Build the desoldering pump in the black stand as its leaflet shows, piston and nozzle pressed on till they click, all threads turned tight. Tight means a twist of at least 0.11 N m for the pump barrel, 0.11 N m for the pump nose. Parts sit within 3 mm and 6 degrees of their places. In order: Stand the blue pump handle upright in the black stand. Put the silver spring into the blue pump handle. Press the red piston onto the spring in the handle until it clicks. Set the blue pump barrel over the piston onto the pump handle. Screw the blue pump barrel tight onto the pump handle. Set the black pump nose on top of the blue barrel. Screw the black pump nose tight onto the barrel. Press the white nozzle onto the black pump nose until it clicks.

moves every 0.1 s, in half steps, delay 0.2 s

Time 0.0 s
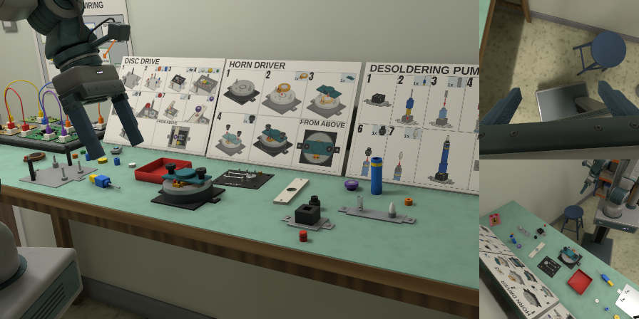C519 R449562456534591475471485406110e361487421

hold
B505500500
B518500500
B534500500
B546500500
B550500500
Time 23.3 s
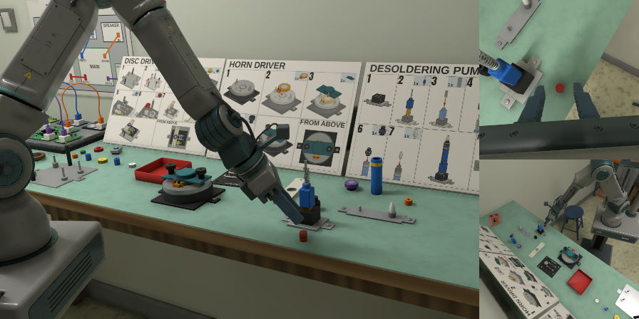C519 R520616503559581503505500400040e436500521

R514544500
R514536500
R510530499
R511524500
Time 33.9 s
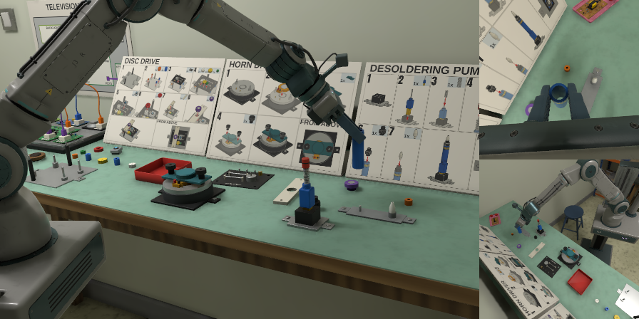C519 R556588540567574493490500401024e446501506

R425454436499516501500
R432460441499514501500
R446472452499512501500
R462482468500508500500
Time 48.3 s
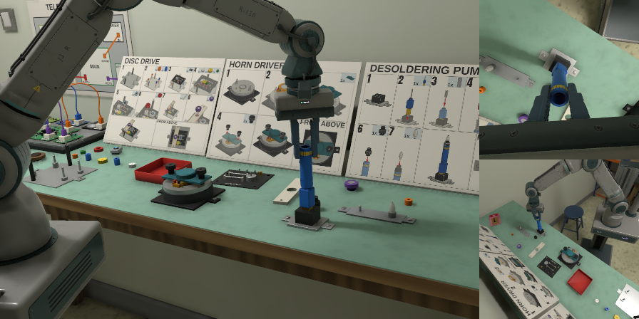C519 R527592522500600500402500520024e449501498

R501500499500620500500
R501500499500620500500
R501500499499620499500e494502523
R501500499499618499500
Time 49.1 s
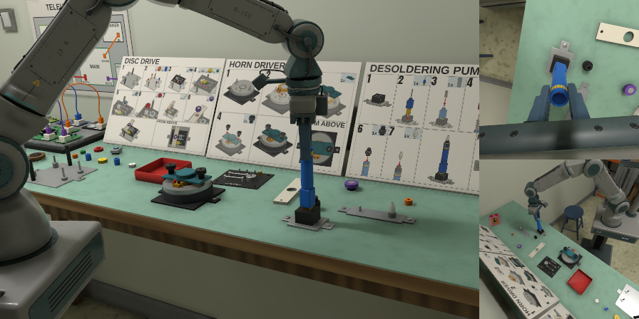C519 R527592522500600500549500587024e446502510

R501500499500620500500
R501500499499620499500
R501500499500620497500
R501500499500618497500
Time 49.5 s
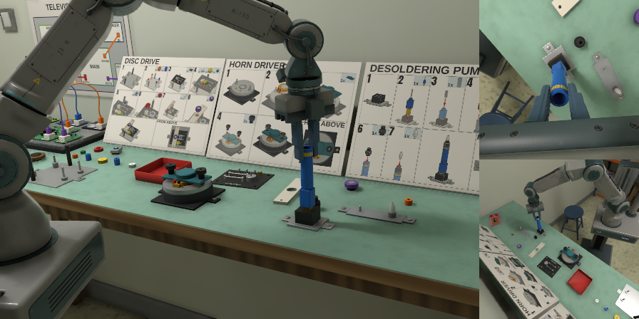C519 R527592522499600500596501527024e445504517

R501500499499618499500
R501500499499620499500
R501500499497620497500
R501500499497620497500
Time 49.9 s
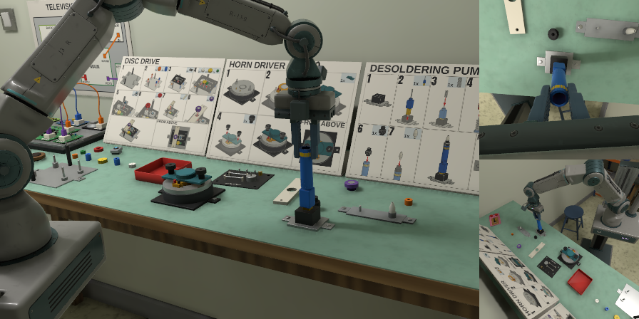C519 R527593522499600501575502434024e444507524

R501500499497620497500
R501500499499612499500
R501500499499570499500
R501500499
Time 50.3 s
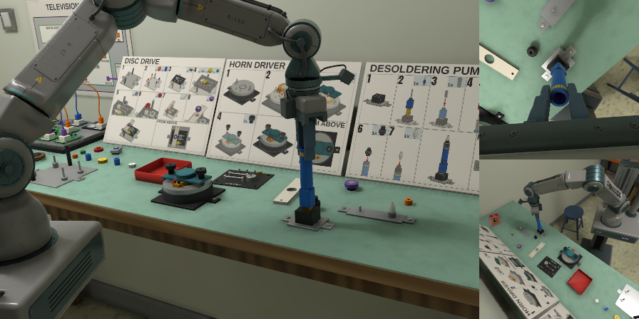C519 R527593522499600501502501400024e443511531

R500500497499504499500
hold
hold
R501500499497500500511
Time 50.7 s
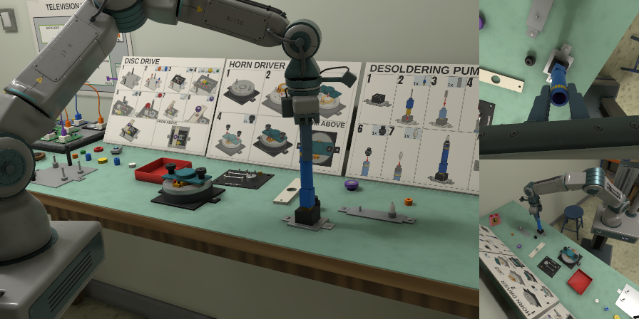C519 R527593522500600501497501400024e443511532

hold
hold
R499500501
R499500501500490500500
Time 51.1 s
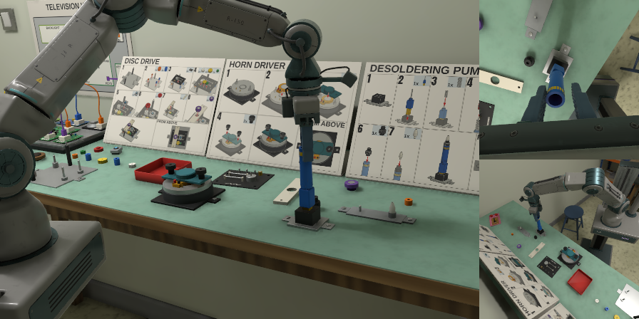C519 R527593522500600500497500400035e443512532

R499500501500450500500
R500500500500408500500
R500500500500388500500
R500500500500384500500
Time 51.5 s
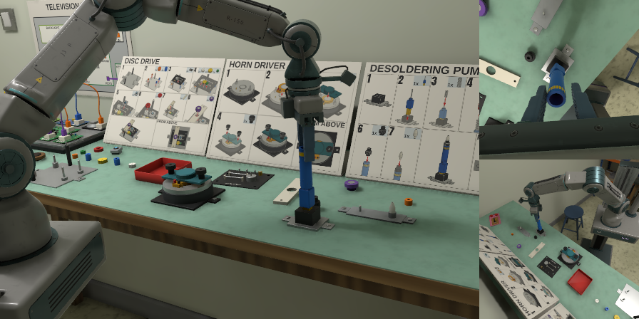C519 R527593522500600500542500409035e443510529

R500500500500384500500
R499500501500384500500
R499500501500384500500
R499500501500384500500
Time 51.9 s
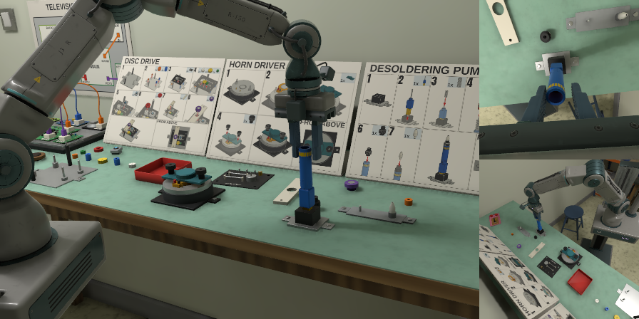C519 R527593522500600500596500473035e444506522

R500500500500384500500
R500500500500384500500
R500498500499384501500
R500500500499382501500
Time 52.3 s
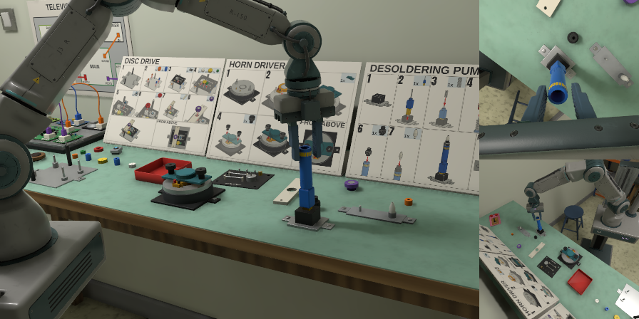C519 R527593522500600500588499547035e445503516

R500500500500382500500
R500500500500384500500
R499498501500384500500
R499500501500384500500
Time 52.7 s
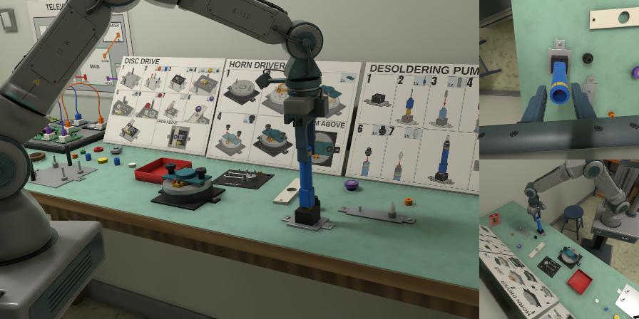C519 R527593522500600500511500599035e446502509

R500500500500384500500
R500500500500384500500
R499500501500384500500
R499500501500384500500
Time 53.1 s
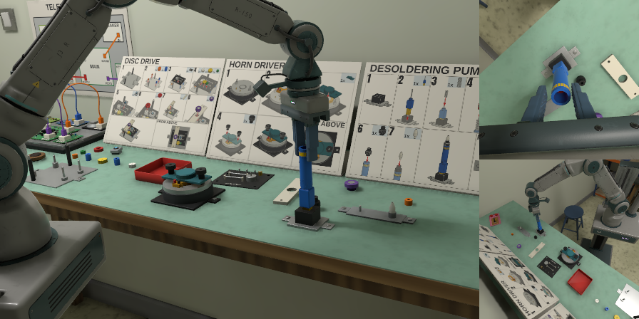C519 R527593522500600500431500572035e447501503

R500500500500384500500
R500500500500384500500e510502465
R500500500500382500500
R500498500500382500500
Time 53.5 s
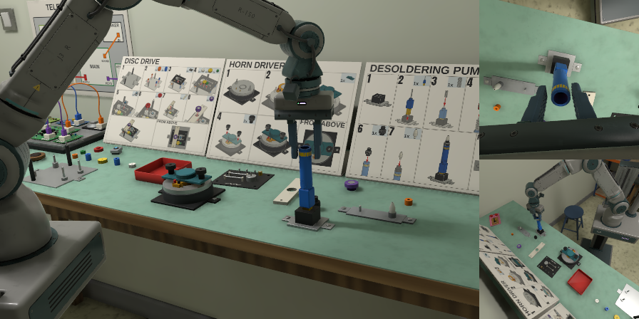C519 R527593522500600500400500494035e449501497

R499500501500384500500
R499500501501384499500
R500500500501384499500
R500500500500392500481
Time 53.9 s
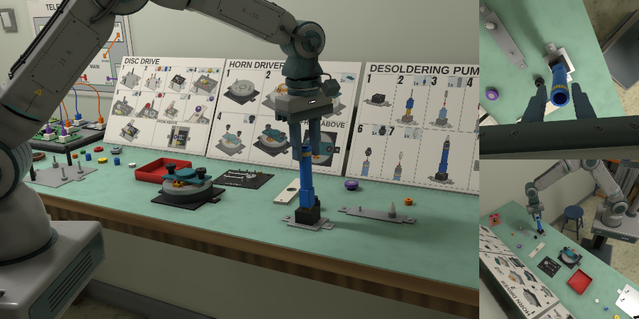C519 R527593522500600500432500427035e451502490

R500500500500432500500
R500500500
R499500501500496500500
hold
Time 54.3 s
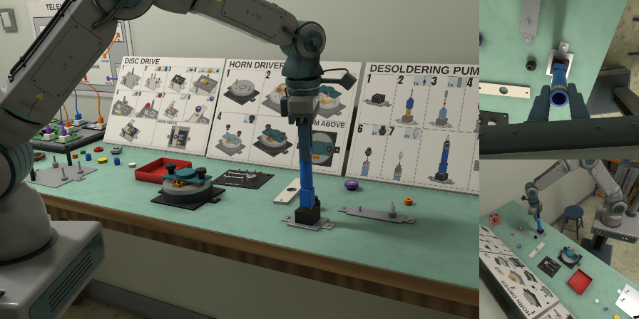C519 R527593522500600500477500403024e452503487

R500500500
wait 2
R500500500500550500500
R500500500500600500500
R500500500500618500500
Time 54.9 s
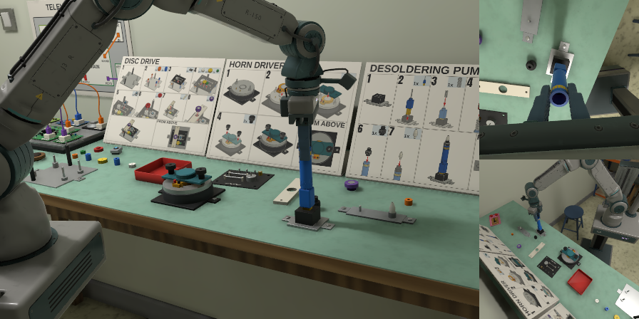C519 R527593522500600500464500407024e452503488

R500500500500618500500
R500500500500618500500
R500500500500620500500
R500500500500620500500
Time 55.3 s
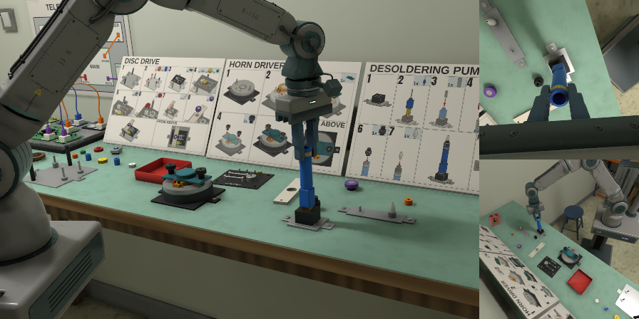C519 R527593522500600500409500458024e450502494

R501500501500620500500
R503500500500620500500
R501500499500620500500e494500523
R501500499500620500500
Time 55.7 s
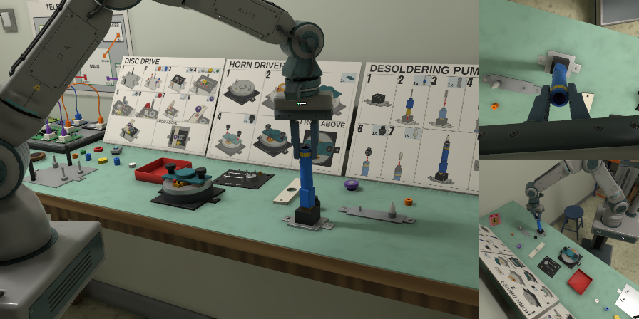C519 R527593522500600500410500544024e448501501

R501500499499618499500
R501500499499618499500
R501500499499620499500
R501500499499620499500
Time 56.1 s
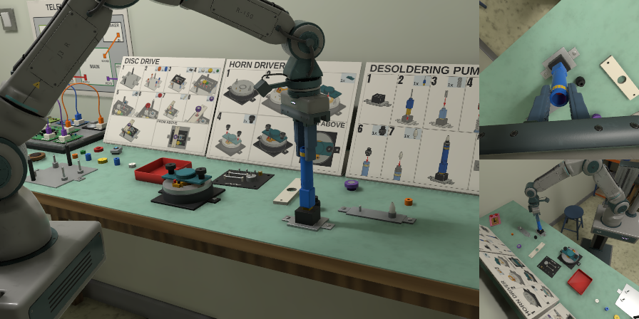C519 R527593522499600500477500597024e447502507

R501500499499620499500
R501500499499620499500
R501500499499620499500
R501500499499620499500
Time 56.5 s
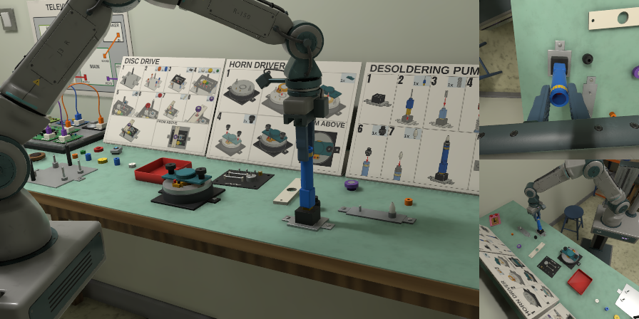C519 R527593522499600500562500579024e446503513

R500500500499618499500
R501500499499618499500
R501500499500620497500e494508525
R501500499500620497500
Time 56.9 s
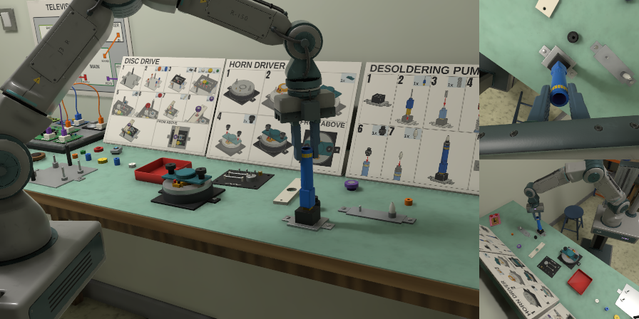C519 R527593522499600500600501502024e444506521

R501500499500620497500
R503500500500620497500
R503500500497614497500
R503500497497584497500
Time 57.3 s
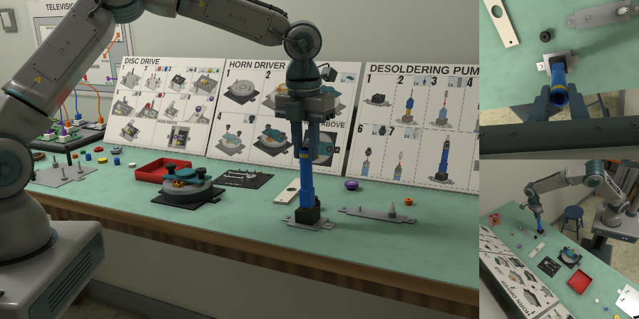C519 R526593522499600501564501423024e444508526

R501500496499550499500
R501500496499524499500
R500500497499508499490
R500500497
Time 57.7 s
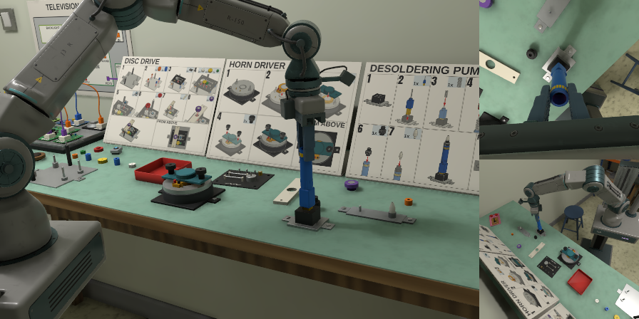C519 R527593522499600501516501401024e443510530

hold
hold
hold
R500500497499490499500
R500500497499482499500
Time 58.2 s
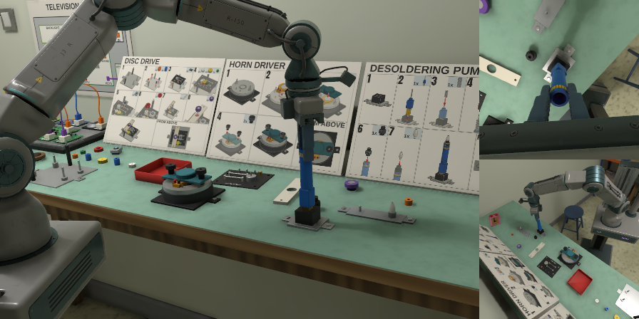C519 R527593522499600501515501401024e443510530

R501500496499480499500
R500500497497484500520
R501500499497490500500
hold
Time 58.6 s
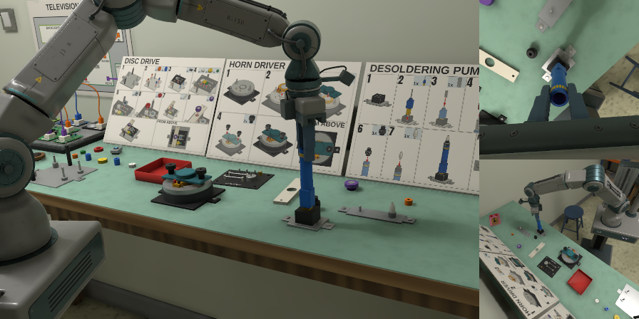C519 R527593522499600501527501404042e443510529

hold
R499496499
R499474499
R500452503500496500500
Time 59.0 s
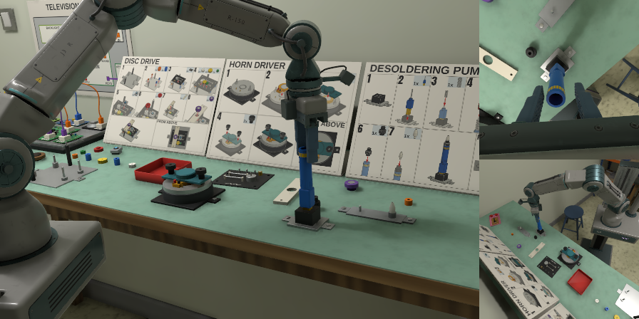C519 R527592522499600500528500404044e443510529

R500450517499480496497
R500466528496458496500
R500482531492430494500
R501494527487406493500
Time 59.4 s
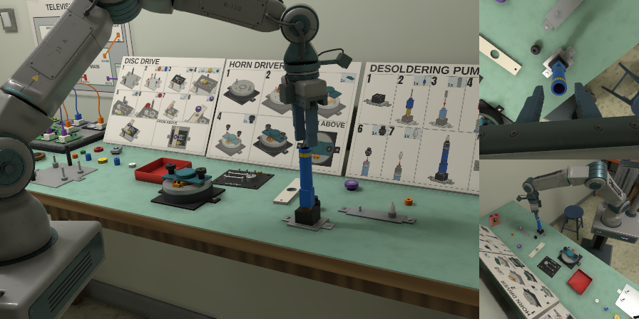C519 R527583526502600498549497413041e440506528

R500500528486396494500
R499500533483394494500
R500502534480394497500
R500504534479394499500
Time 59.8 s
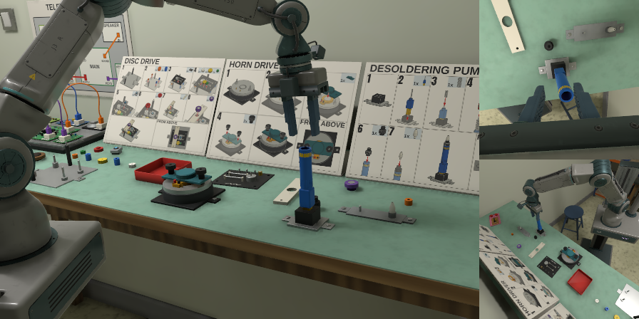C519 R527583531510599493592488463041e436503527

R501514533477396500500
R500522528473396501500
R500530525470396504500
R500532520470404504500
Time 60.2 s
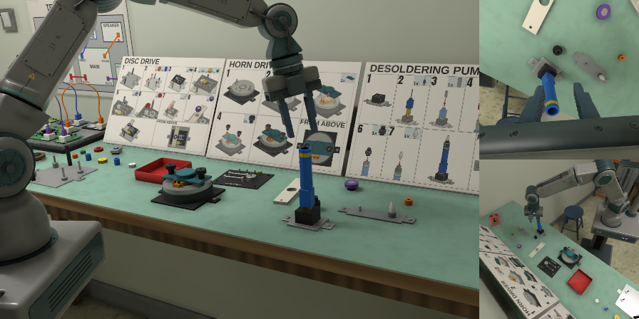C519 R527587538520597486586490550041e434502528

R501522510482442501500
R499508504494480500500
hold
hold
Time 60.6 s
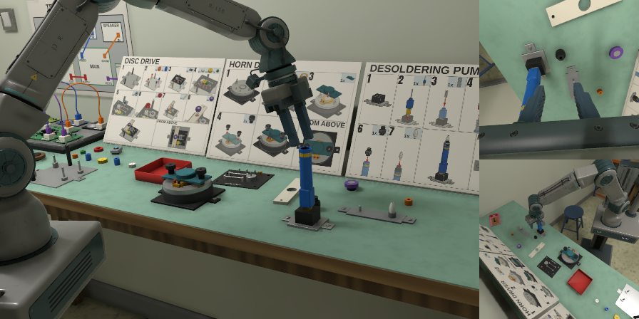C519 R527591541525595483563498578041e434502528

R501508501484458504500
R503516503469416509500
R501522504462402510500
R501522504460402511500
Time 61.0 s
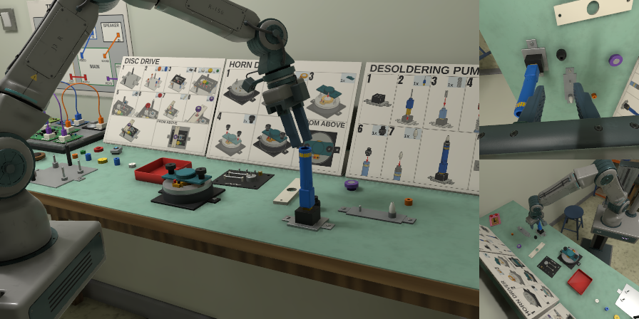C519 R527592541528594480537509593041e434502528

R501524504459402513500
R503526503456404516500
R503526503453404516500
R500528503452406517500
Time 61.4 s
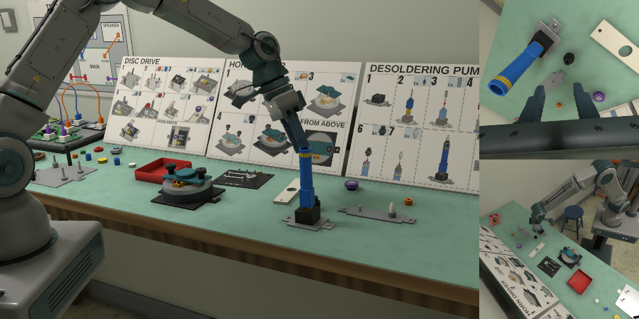C519 R528597542536590475466538586041e436503528

R500530503449408520500
R501530501446408520500
R501532499445410521500
R500532500443412523500
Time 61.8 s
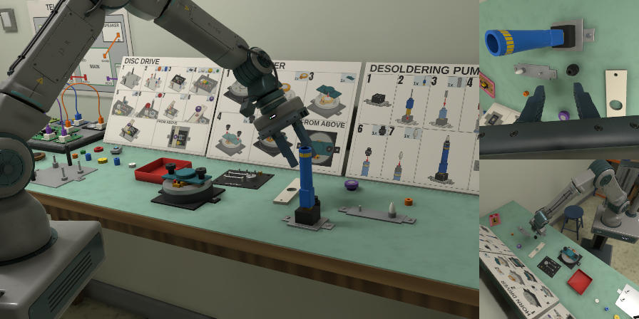C519 R528604542544584469418552525041e437505529

R501534499442414524500e517518506
R503536500443418526500
R503532497445426524500
R499528499451438521500
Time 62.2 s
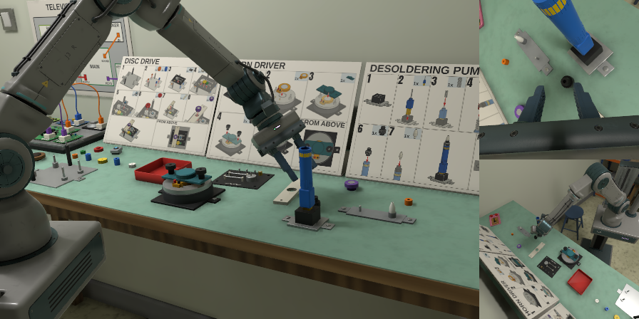C519 R529611542551578464419531451041e440508531

R499522501463454517500
R501514499475468511500
R501508499486484506500
R500502500496494501500
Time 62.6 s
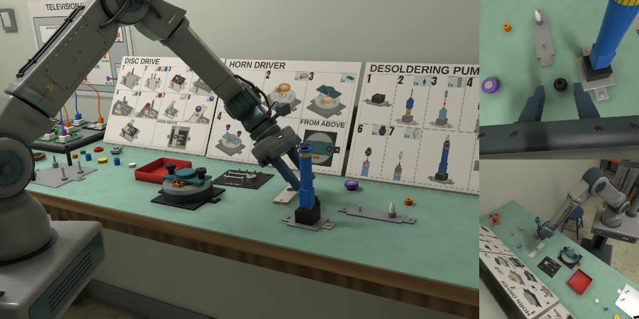C519 R529616541556573461442500419041e442512533

hold
hold
R507516493
R514534489
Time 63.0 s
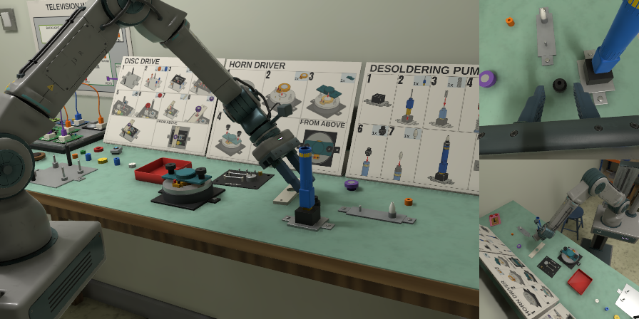C519 R529616542556573461443500418041e442512533

R517538486
R517530489
R514524489
R513520490
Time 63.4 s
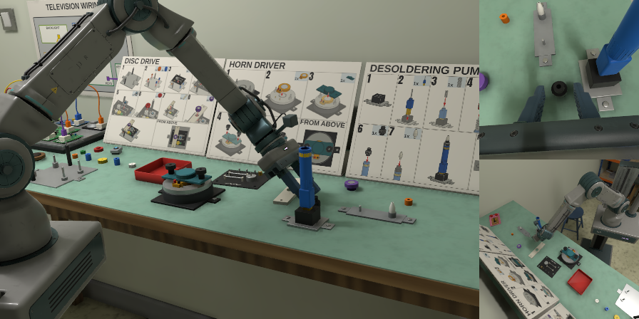C519 R533623539556573461443500418041e446517535

hold
R501502499
hold
R500500500
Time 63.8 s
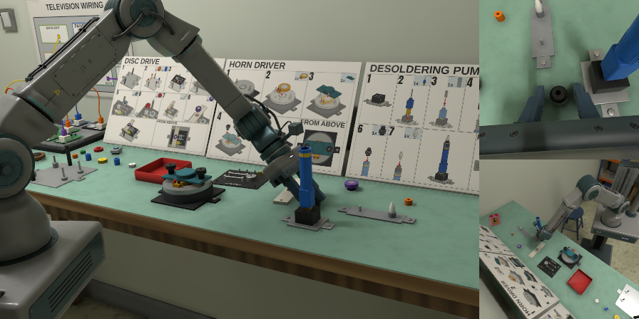C519 R534626538556573461443500418041e447519535

R500500500500500500460
hold
hold
hold
R500496500
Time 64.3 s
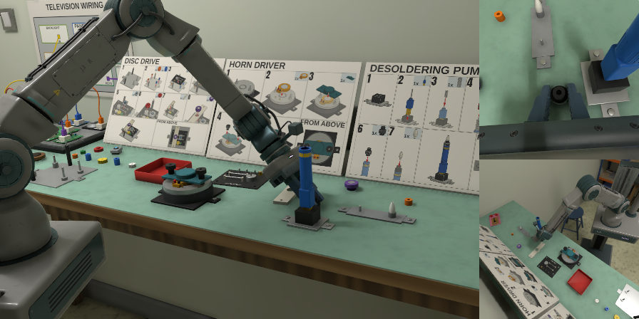C519 R534626538556573461443500418024e447519535

R500476500
R503454500
R508436497500496500500
R516424496500492500500
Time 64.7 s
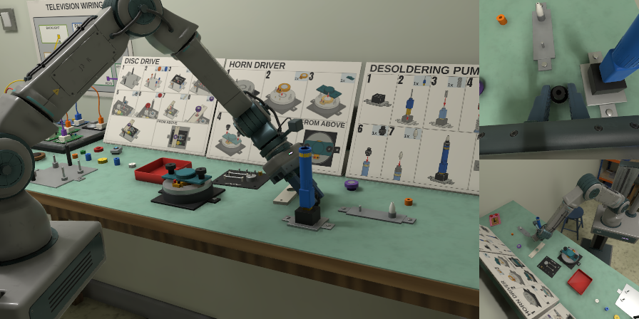C519 R535619538556573461443500418024e446516533

R523412494501488501500
R528402494501486501500
R528398491500484500500
R525400486500484500500
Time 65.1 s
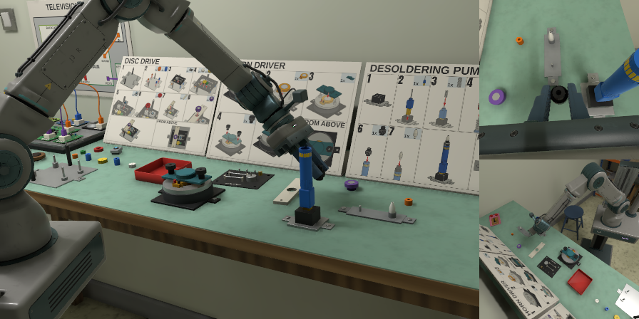C519 R540600537559574467451500413024e443506524

R513406473501480499500
R497416458501476499500
R473450445501478499500
R456484439500482500500
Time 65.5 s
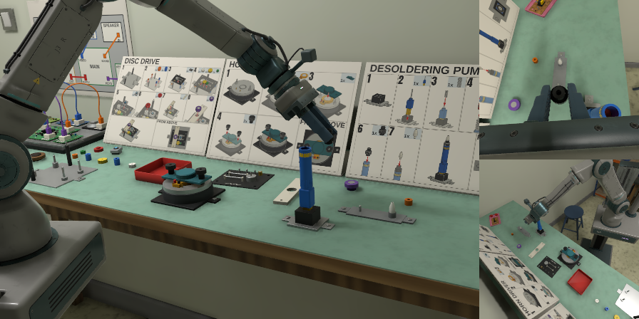C519 R541581529564573477465501406024e436496512

R459506451499486499500
R469512466500492500500
R483510483
hold
